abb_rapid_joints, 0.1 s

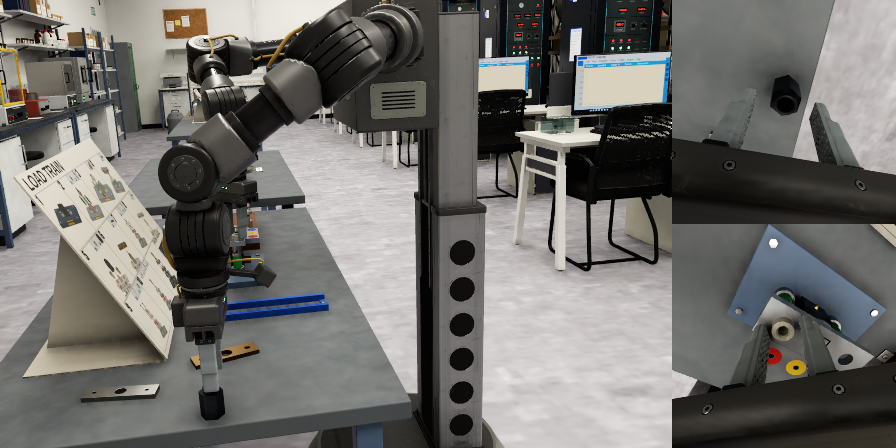R joints 89 -10 -115 97 -66 -5 -30, 399 44 875, 2 0 -100, 72 -69 2, 30. L joints 84 68 -121 76 -53 6 98, 429 619 826, 1 0 -100, 4 100 0, 54. Torso joints 794. Base. Camera 351 1436 1242, -13 -96 -25, -99 14 -5
T_ROB_R: MoveAbsJ [88.7,-10.5,-114.9,96.5,-66.1,-5.0,-29.6], vmax, fine, tool0;
T_ROB_R: g_MoveTo 29.9;
T_ROB_L: MoveAbsJ [83.7,68.0,-121.1,76.1,-53.1,5.9,98.2], vmax, fine, tool0;
T_ROB_L: g_MoveTo 53.7;
Set_torso [794.5];
Set_base [0.0,0.0,0.0];

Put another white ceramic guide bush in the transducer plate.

T_ROB_R: MoveAbsJ [91.6,-8.1,-112.4,101.4,-68.1,-3.8,-25.6], vmax, fine, tool0;
T_ROB_R: g_MoveTo 35.9;
T_ROB_L: MoveAbsJ [83.8,68.1,-121.1,76.2,-53.2,5.8,98.3], vmax, fine, tool0;
